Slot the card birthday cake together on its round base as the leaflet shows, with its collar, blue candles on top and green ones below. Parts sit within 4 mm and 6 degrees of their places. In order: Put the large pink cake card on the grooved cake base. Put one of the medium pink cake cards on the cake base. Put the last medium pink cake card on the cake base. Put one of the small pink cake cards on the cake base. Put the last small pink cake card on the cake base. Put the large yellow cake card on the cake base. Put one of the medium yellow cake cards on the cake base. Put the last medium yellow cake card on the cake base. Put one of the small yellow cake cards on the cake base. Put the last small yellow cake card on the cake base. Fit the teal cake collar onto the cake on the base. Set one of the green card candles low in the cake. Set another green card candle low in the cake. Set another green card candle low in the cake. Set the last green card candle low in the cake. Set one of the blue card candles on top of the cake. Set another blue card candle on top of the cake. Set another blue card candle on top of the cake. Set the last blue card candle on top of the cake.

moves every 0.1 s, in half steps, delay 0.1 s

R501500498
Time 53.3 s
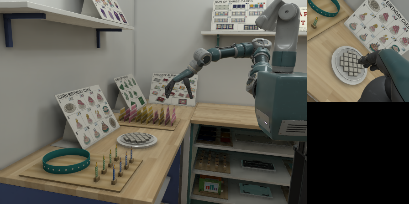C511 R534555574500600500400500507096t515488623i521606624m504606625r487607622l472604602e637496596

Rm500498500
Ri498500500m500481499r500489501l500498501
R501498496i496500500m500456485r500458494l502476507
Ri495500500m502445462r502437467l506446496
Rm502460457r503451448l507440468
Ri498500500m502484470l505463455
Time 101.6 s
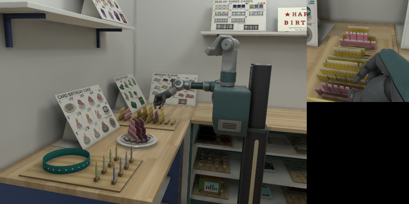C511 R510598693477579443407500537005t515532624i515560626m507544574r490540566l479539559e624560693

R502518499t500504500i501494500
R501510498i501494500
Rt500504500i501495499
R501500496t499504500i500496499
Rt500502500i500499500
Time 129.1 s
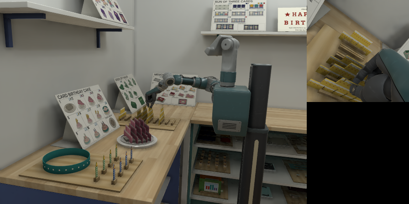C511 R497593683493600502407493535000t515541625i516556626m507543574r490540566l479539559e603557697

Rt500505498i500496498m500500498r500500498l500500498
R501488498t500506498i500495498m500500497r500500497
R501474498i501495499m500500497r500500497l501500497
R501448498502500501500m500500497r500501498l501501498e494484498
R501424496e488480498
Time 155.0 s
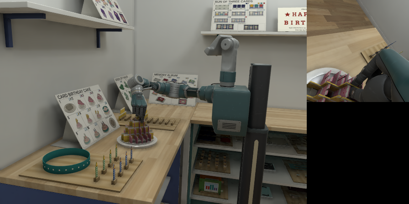C511 R487591587498600492528493404000t515536625i517551625m507544569r490541561l478540555e535563667

Rt500495500i498513499m500500503r500500502l500500502
Rt500497500i499509499m500500504
Rt500501500i500503500m499500502r500500502l500500502
R501496496m499500502r500500502
R501486498r500500502l501500502
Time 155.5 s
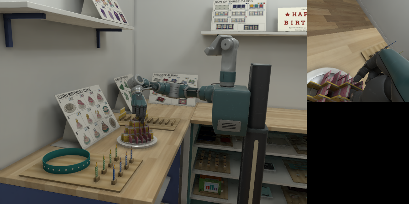C511 R487591587498600492528493404006t515532624i516562625m506544572r490541563l478540557e535563667

R501474498m500500502r500500502
R502466499
R503468497r500499501l500499501
R501480496
R501492496500500500500
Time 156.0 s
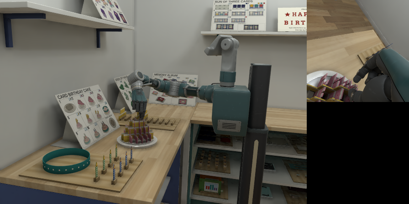C511 R487585587498600492528492404005t515533625i516561625m506544574r490541566l478539559e534561666

hold
Rl501500500
R502500499t500497500i499502500
R503500505500504500500t500495500i499504500
R502500513500510500500
R502500528500520500500
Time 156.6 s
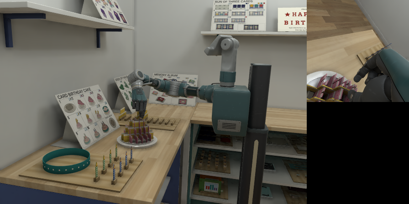C511 R487584587498600491526492404009t515530625i515563625m506544574r490540566l479539560e535561666

R500500542500528500500
R501498552500534500500e546494547
R502498555498536499500e552492549
R502498557498538499500
R502498557501538498500
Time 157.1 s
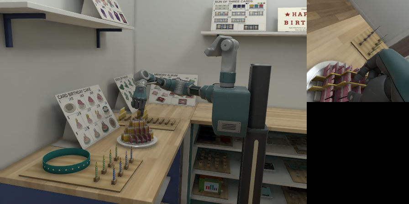C511 R487584600496600491499491400011t515528625i515564625m506544574r490540566l479539560e545560676

R502500557501538498500
R502500557500538500500
R501500559500538500500
R502498557500538500500
R502498557501538498500
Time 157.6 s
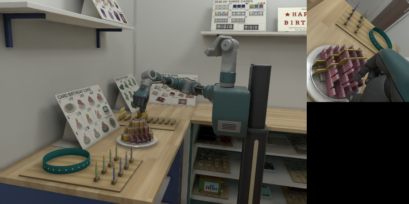C511 R487584615494600493466491407011t515528625i515564625m506544574r490540566l479539560e559560686

R502498557500538500500e553492525
R501500559500538500500e554490523
R502498557500538500500
R500500556501538498500
R500498556501538498500
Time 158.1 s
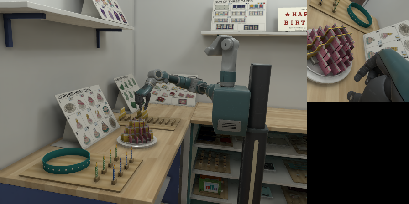C511 R487584631493600494436491424011t515528625i515564625m506544574r490540566l479539560e572558692

R502498557500538500500
R502498557500538500500
R502500557500538500500
R500500556501538498500
R502498557501538498500
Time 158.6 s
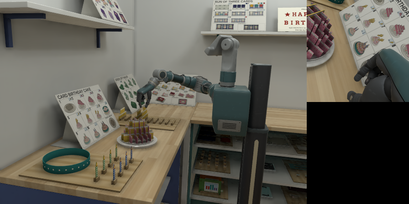C511 R487584646492600496414491450011t515528625i515564625m506544574r490540566l479539560e582558695

R502498557500538500500
R502498557500538500500
R502500557501538498500
R500498556501538498500
R500498556502538501500
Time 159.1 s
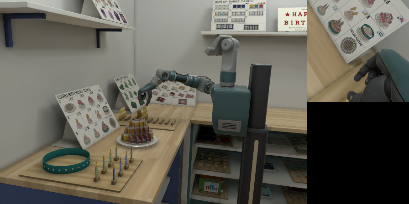C511 R487584662492600499402492481011t515528625i515564625m506544574r490540566l479539560e589557696

R502498557502538501500
R502500557501538498500e515492500
R499498558501538498500
R500498556500538500500
R501500552500536500500
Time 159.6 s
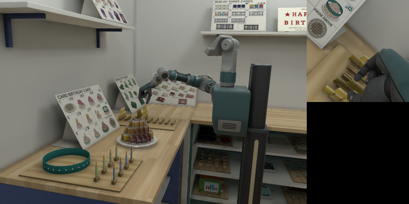C511 R487584677493600501401493515011t515528625i515564625m506544574r490540566l479539560e592556696

R503502547500532500500
R501510530500520500500
R500518513502510499500
R502514501
hold
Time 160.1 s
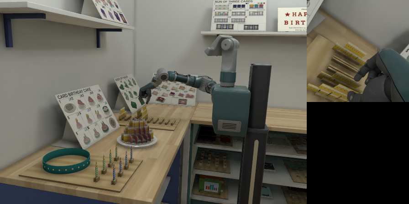C511 R487587686494600503406493534011t515528625i515565625m506544574r490540566l479539560e593557696

hold
R501498498
R501500498t500504500i500497500
R501510496498500501500t500506500i500495500
R502518494t500506500
R501524496t500505500i501495500
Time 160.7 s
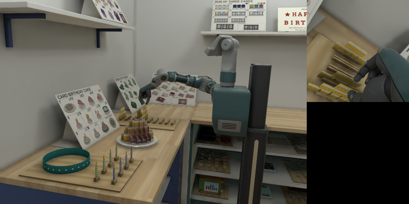C511 R487588686493600502406493534007t515531625i515562626m506544574r490540566l479539560e593557696

R501522496t500505500i501495500
R501518498t500505500i501495500
R501508498t500505500i501495500
R502504499t500505500i500495500
Rt500504499i500496499
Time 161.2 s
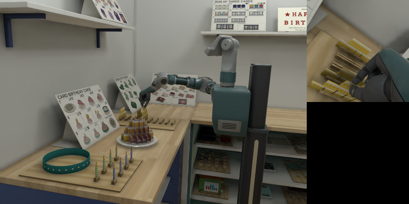C511 R487593686493600502406493534000t515539625i517555626m506544574r490540566l479539560e593558696

Rt500504498i500495498m500500497r500500498l500501498
Rt500506498i501493498r500500497l500500497
Rm500500497r500500497
R501496498m500500497r500500497l500500498
R501486498
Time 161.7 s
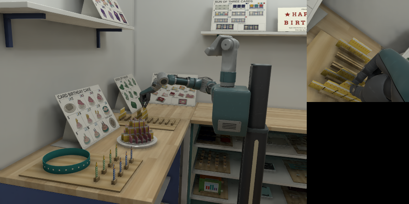C511 R487593686493600502406493534000t515540625i516553626m506544571r490540563l479539557e594558696

R501468498
R501440496
R502418494
R500410485502492501500
R499412475502482501500
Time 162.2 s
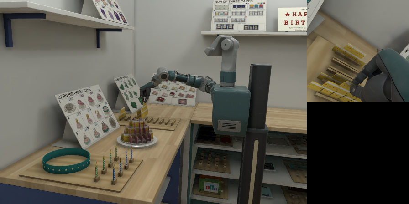C511 R487582686493600502406493535000t515540625i516553626m506544569r490540561l478539556e592556696

R500438460500472500500e489478497
R499468449500466500500m500500499r500501499l501501499e496486499
R498488445502462501500e492500500
R498492443501460502500e490504499
R498492443499460502500e490504499
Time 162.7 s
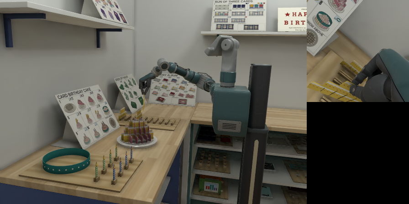C511 R487569676492600501401492511000t515540625i516553626m506544568r490541561l479540555e588553696

R500490444500460500500e488500498
R498490443500460500500e484498497
R498492443499460502500
R498490443499460502500
R498490443502460501500
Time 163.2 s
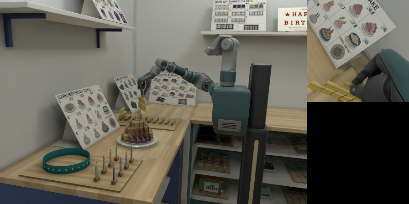C511 R486567662492600498404492475000t515540625i516553626m506544568r490541561l479540555e584553695

R498490443502460501500
R498490443500460500500
R498490445499462502500
R498492445499462502500
R498490443500460500500
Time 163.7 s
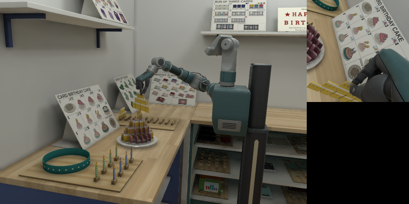C511 R485565648492600496418491443000t515540625i516553626m506544568r490541561l479540555e576553693

R498490443502460501500e462496486
R498490443501460502500e461494484
R498492443499460502500e456494480
R498492445500460500500
R498490445500462500500
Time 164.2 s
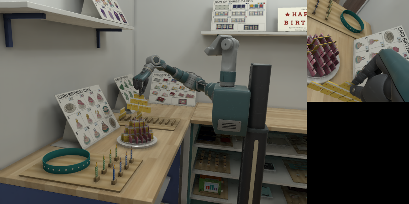C511 R484563634492600494444491418000t515540625i516553626m506544568r490541561l479540555e565552689

R498490443500462500500
R498490443502460501500
R498490443501460502500
R498492443499460502500
R498492443500460500500
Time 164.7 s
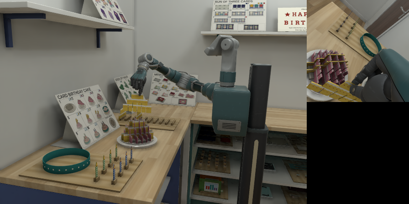C511 R483561620494600493476491403000t515540625i516553626m506544568r490541561l479540555e552551681

R498492445502462501500
R498490443501462502500e453488456
R498490445501462502500e452488452
R498490445500462500500e456490451
R498496451500466500500
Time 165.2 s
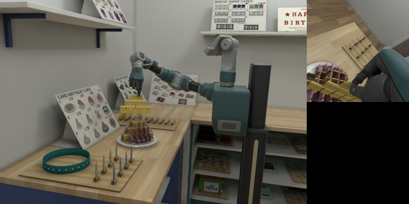C511 R482559606496600492510492401000t515540625i516553626m506544568r490541561l479540555e539549671

R500506466500478500500
R501518484502490501500
hold
R503506497
hold
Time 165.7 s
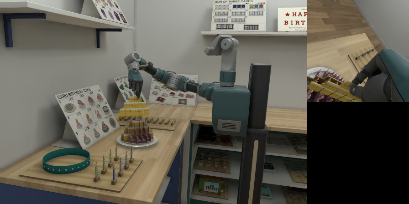C511 R481561599498600492528493404000t515540625i516553626m506544568r490541561l479540555e534549664

R501500496500500500500
R501500498
R502506499499498498500
R504514501497498495500
R502528499500498494500
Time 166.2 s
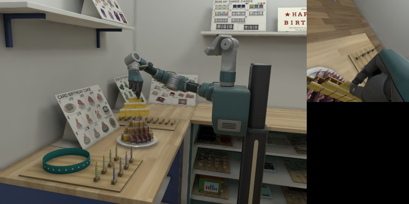C511 R482561599498600491528492404000t515540625i516553626m506544568r490541561l479540555e533550664

R502538499
R503546497501500498500
R502546499
R501540498
R501532498e505514506
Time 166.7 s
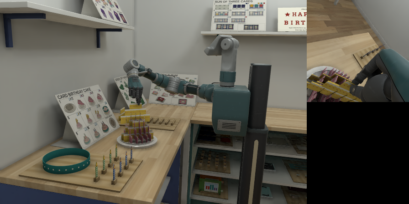C511 R482571599502600491528491405000t515540625i516553626m506544568r490541561l479540555e534556665

R501520496e501506502
Re503500503
hold
hold
R502512499500498500500
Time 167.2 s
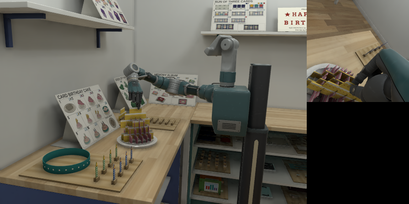C511 R482576599502600491528491404000t515540625i516553626m506544568r490541561l479540555e535557666

R502526499
R502538499
R501542498
R501544498
R503542497
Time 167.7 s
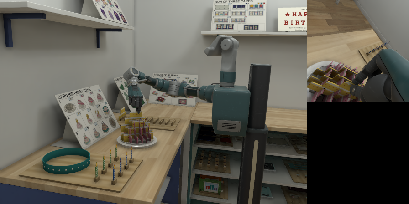C511 R482583599502600491529490405000t515540625i516553626m506544568r490541561l479540555e535561667

R503534497
R501524498
R501514498
R501510498
hold
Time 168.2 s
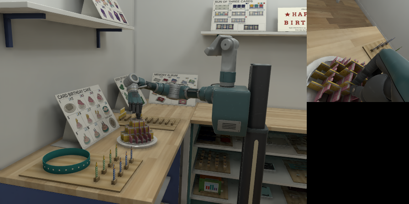C511 R482591599502600491529490405000t515540625i516553626m506544568r490541561l479540555e536566668

hold
Rt502506498
hold
Rt501504499i501496499
Rt500501500i500498500
Rt500499500i500501500
Rt500499500
Rt500498500i500503500
Rt500498500i499504500
Rt500495500i499508500m500500501r500500501l500500501
Rt500495500i498514500m500500503r500500502l500500502
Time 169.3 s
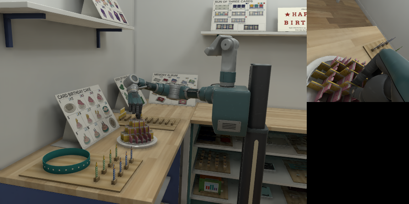C511 R482591599502600491529490405000t515537625i516554626m506544568r490541561l479540555e536566668

Ri499508498m500500504
Ri500502499m500499504r500500502l500500502
R503498497m500500502r500500502
R503490497t500500499m500500502r500500502l500500502
R502478499i500499500r500500502
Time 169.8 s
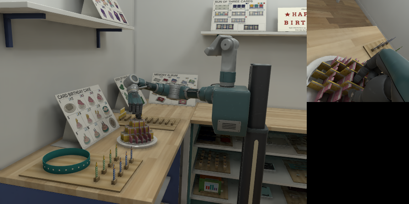C511 R482591599502600491529490405005t515533625i516562625m506544573r490541564l478540558e536566668

R501460498l500499501e495478496
R501450496r500499501e495468496
R501456496e497474497
R502470499l501499501
R502484499
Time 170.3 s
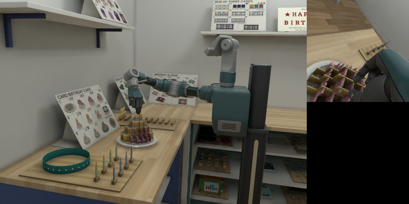C511 R482582599502600491529490405005t515533624i516561625m506544574r490540566l478539559e535561667

hold
hold
hold
Re499492502
Re503472503
Re506456506
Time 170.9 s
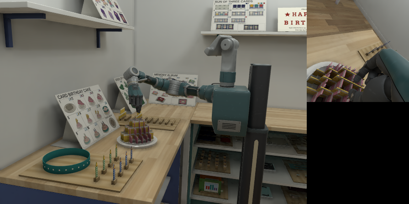C511 R482580599502600491529490405005t515533624i516561625m506544574r490540566l479539560e535559667

R501500496
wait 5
R501496498
R501490498e500492500
R502476499e500478500
R502464499e500464500
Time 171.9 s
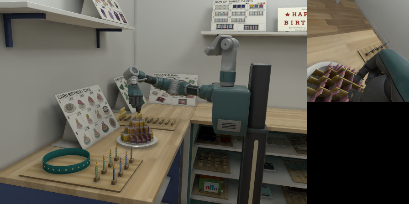C511 R482580599502600491529490405005t515533624i516561625m506544574r490540566l479539560e535558667

R502452499e498456499
R501442496e497452497
R501444496e497450497
R501452496e498454499
R502454499e500454500
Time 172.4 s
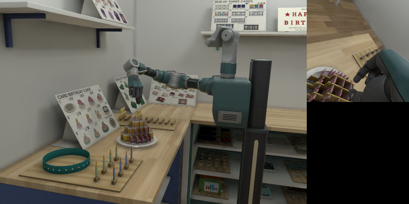C511 R482567599502600491529490405005t515533624i516561625m506544574r490540566l479539560e535546667

R502456499e500458500
R502460499e500462500
R501464498e498466499
R501460498e498460499
R501456496e498456499
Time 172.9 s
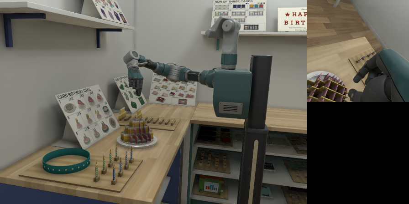C511 R482556599502600491529490405005t515533624i516561625m506544574r490540566l479539560e535535667

R503450497e500452500
R503452497e500454500
R502456499e498454499
R501468498e499460502
R501480496
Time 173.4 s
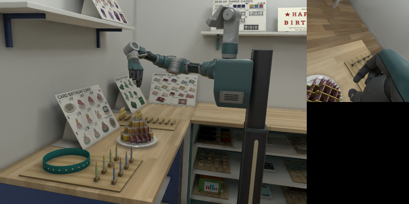C511 R482545599502600491529490405005t515533624i516561625m506544574r490540566l479539560e535523667

hold
hold
hold
hold
hold
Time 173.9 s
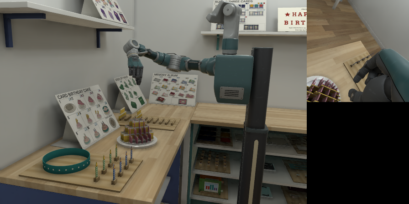C511 R482543599502600491529490405005t515533624i516561625m506544574r490540566l479539560e535520667

R502498499
B500500501
R502498501 B500500502
R501498502500502500500 B500500503
R503498505 B499499504
R502498507500502500500 B499499505
R504498507500502500500 B499499507
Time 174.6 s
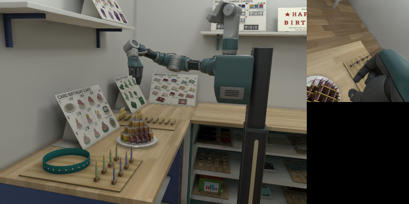C511 R482542600502600490529490405005t515533624i516561625m506544574r490540566l479539560e535520668

R503498509500504500500 B499499508
R501500509 B499499509
R503500511500504500500 B499499509
R504500514502504501500 B499499510
R504500516502506501500 B498498512
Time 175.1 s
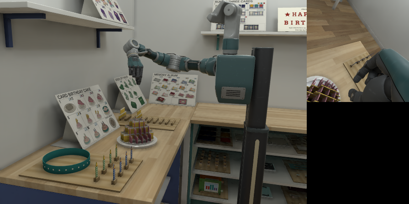C511 R482542600502599490529490405005t515533624i516561625m506544574r490540566l479539560e535521668

R503498518500506500500 B498498513
R504498520500506500500 B498498514
R504500520500506500500 B498498515
R504500520500506500500 B498498516
R504500522500506500500 B498498517
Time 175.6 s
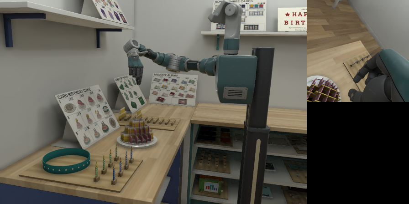C511 R482542600502600490528490405005t515533624i516561625m506544574r490540566l479539560e535521669

R505498525500508500500 B498498517
R504498526500508500500e517496520 B497497518
R504498528502508501500e519494520 B497497519
R506498529502508501500e519496520 B497497520
R506500529500508500500 B497497521
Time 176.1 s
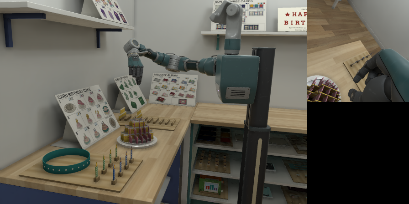C511 R482542600501600491528491405005t515533624i516561625m506544574r490540566l479539560e534521670

R505500531500508500500 B497497521
R505500531500508500500 B497497522
R505498533500510500500 B497497523
R505498533500510500500 B497497524
R507498533500510500500 B497497524
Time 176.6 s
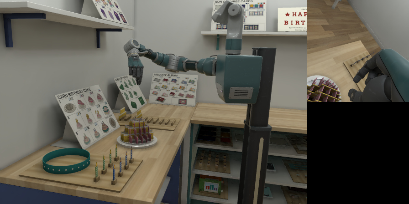C511 R482542600502600490528490405005t515533624i516561625m506544574r490540566l479539560e533521672

R506500535500510500500 B497497524
R506500535502510501500 B497497524
R505498537502510501500 B497496525
R507498538500510500500 B497496525
R507500538500510500500e529494530 B496496526
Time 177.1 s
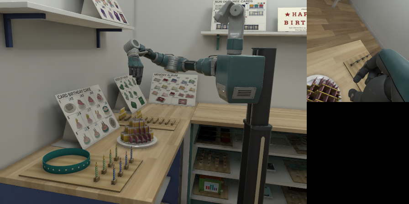C511 R482542600501600491528491404005t515533624i516561625m506544574r490540566l479539560e532522673

R507500538500510500500e529492528 B496497526
R507498538500512500500e528498525 B496497527
R507498538500512500500 B497496526
R505500539500510500500 B497496526
R507498540500510500500 B497496527
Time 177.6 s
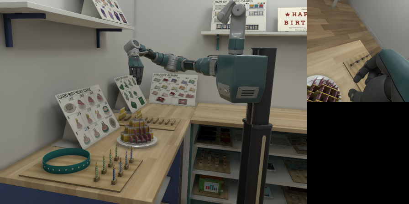C511 R482542601501600490527490404005t515533624i516561625m506544574r490540566l479539560e532522675

R507498540500512500500 B496497527
R509498538502512501500 B496496527
R507498538502510501500 B496496526
R507498540500510500500 B497496526
R505500539500510500500 B497497526
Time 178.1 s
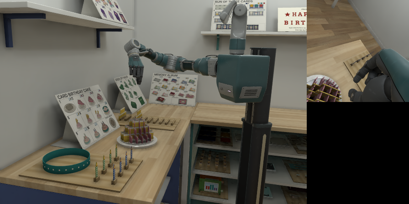C511 R482542601501600491527491404005t515533624i516561625m506544574r490540566l479539560e531522676

R507500538500510500500 B497497526
R508498536500510500500 B496497526
R507498538500510500500 B496496526
R507498538502510501500 B497496525
R507500538502510501500 B497496525
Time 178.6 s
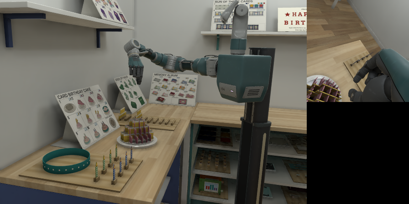C511 R482542601501600490528490404005t515533624i516561625m506544574r490540566l479539560e530522677

R506500535500510500500 B497497524
R507498533500510500500 B497497524
R508498534500510500500 B497497523
R507500533500510500500 B497497522
R507500533500508500500 B497497522
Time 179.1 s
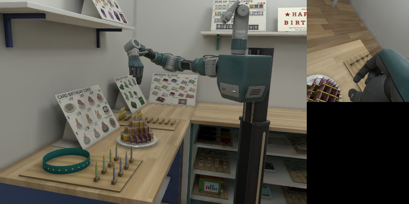C511 R482542601501600490527490404005t515533624i516561625m506544574r490540566l479539560e530521678

R507498531500508500500 B497497521
R506498529500508500500 B497497521
R506498529500508500500 B497497520
R506498529500508500500 B498497519
R506498527502508501500 B498498518
